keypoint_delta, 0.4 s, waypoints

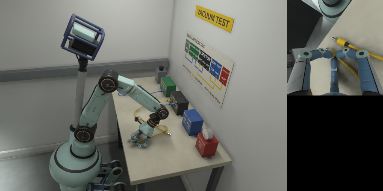R -32 904 850, -60 74 -29, 67 67 33, 11, tips 0 -16 133, 12 3 133, -12 4 133. Base. Camera 911, 1 55 84, 100 -2 0

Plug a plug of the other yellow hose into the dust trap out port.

R499483499506507503491492496t500507497i492499495m508499495 B500500500
